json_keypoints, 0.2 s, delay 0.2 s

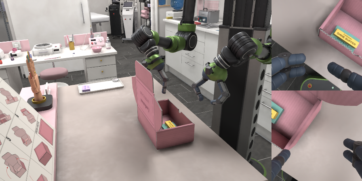R 488 -158 117, 19 3 -98, 21 -98 1, 97, tips 0 -58 145, 12 56 146, -12 56 147. L 496 113 127, 43 1 -90, 1 -100 0, 34, tips 0 26 129, 12 -26 130, -12 -25 131. Base. Camera 1237 480 527, -65 -65 -39, -69 72 -5
{"right": {"points": [465.6, -161.6, 234.8, 476.4, -101.4, 116.2, 500.3, -215.6, 117.8], "thumb": [0.0, -57.7, 145.3], "index": [11.5, 56.0, 146.3], "middle": [-11.5, 56.2, 146.5]}, "left": {"points": [445.2, 111.7, 235.3, 496.6, 85.4, 126.7, 496.0, 139.7, 126.8], "thumb": [0.0, 25.9, 128.9], "index": [11.5, -25.7, 130.2], "middle": [-11.5, -25.3, 130.7]}, "base": [0.0, 0.0, 0.000]}

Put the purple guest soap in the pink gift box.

{"right": {"points": [409.5, -256.3, 214.3, 447.6, -224.1, 90.5, 501.8, -316.3, 138.7], "thumb": [0.0, -57.6, 145.3], "index": [11.5, 55.5, 146.3], "middle": [-11.5, 55.7, 146.4]}, "left": {"points": [444.5, 111.6, 235.7, 496.0, 85.3, 127.0, 495.3, 139.8, 127.2], "thumb": [0.0, 25.5, 128.7], "index": [11.5, -26.3, 130.1], "middle": [-11.5, -26.3, 129.9]}, "base": [-0.1, -0.1, 0.000]}
